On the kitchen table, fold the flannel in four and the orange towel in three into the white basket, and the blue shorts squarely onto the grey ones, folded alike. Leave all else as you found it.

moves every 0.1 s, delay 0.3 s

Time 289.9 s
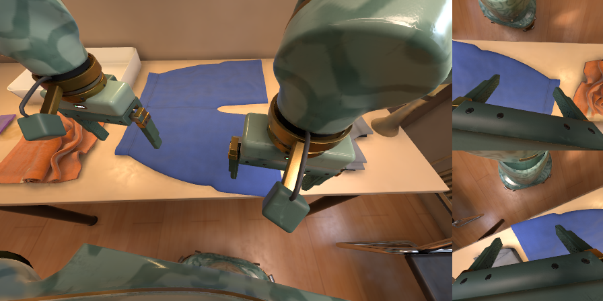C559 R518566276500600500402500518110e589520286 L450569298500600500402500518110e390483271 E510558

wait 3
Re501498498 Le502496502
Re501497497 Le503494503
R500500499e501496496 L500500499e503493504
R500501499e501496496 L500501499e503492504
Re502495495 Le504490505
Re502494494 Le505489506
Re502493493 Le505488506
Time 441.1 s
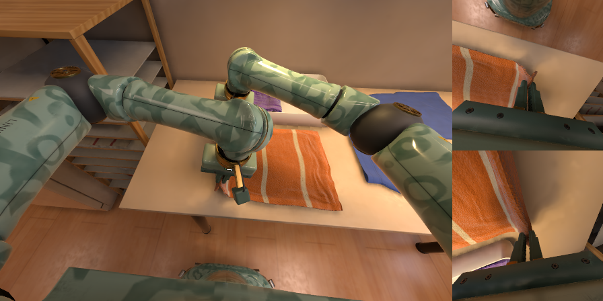C555 R502599356483594529402480509008e569552297 L496599295480598507402480509005e436544311 E505555

B500499500
B500491500
B499476500
B499462499
B499455499
B499456499
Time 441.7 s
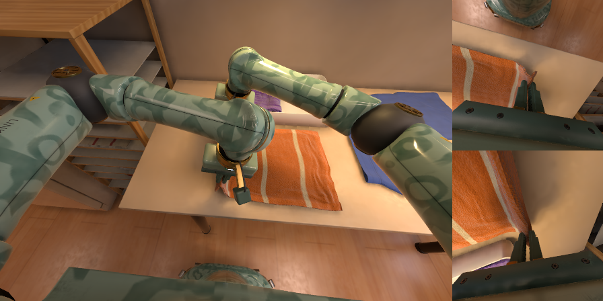C555 R503599356483594529402480509008e571552297 L496599295480598507402480509005e438544311 E505555

B499464500
B500479500
hold
hold
hold
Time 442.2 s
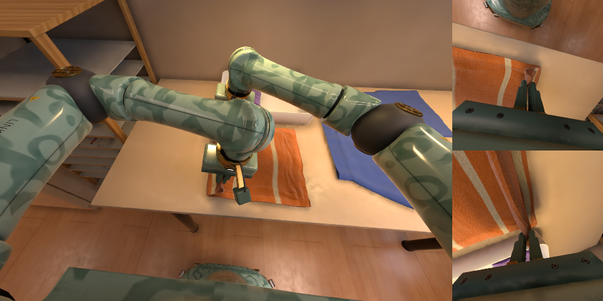C555 R502599356483594529403479509008e569552297 L496599295480598507403479509005e436544311 E505555

L501499499
hold
hold
hold
R502499499501500503500 L502500499500500503500
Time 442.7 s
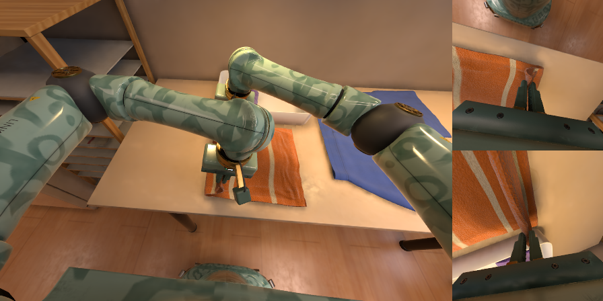C555 R502599356483594529403480509008e570552297 L496599295480598507403479509005e437544311 E505555

R505500498501500507500 L505500498501500507500
R508501498501500511500 L509501497501500511500
R510503497502500514500 L511503497501500514500
R511504498503500515500 L512504497501500515500e544479495
R511505498503500516500 L511505497501500515500e543482492
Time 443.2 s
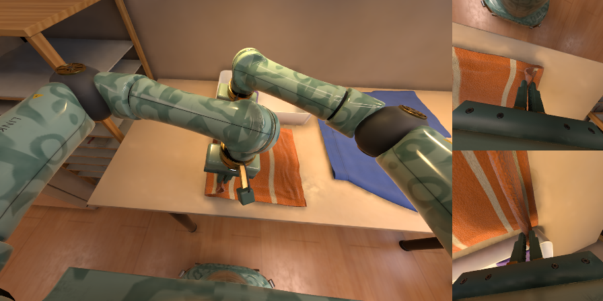C555 R503599355479593530404475509008e573554296 L497599295475597507404475509005e441542311 E505555

R510507498503500516500 L510508497501500515500
R510510498502501515500 L510511497501501514500
R508510499502501512500 L509511497501501512500
R506508499502501508500 L506508498501500509500
R503504499501500504500 L502504498
